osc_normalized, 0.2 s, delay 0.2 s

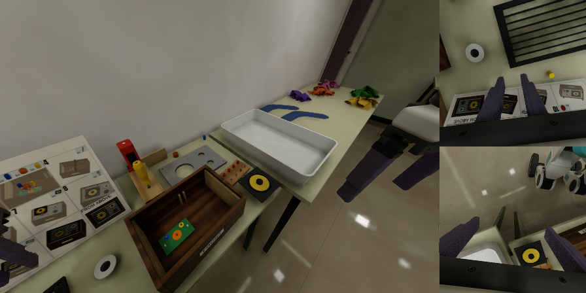R 263 -353 1058, 0 0 -100, 0 100 0, 128. L 307 383 916, 0 -1 -100, -54 84 -1, 32. Base. Camera 154 -16 1305, 76 -15 -63, -19 -98 0

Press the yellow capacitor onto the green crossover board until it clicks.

[0.000, 0.000, 0.000, 0.000, 0.000, 0.000, -1.00, -0.044, 0.223, -0.139, 0.002, 0.001, -0.014, 0.50, 0.000, 0.000, 0.000]
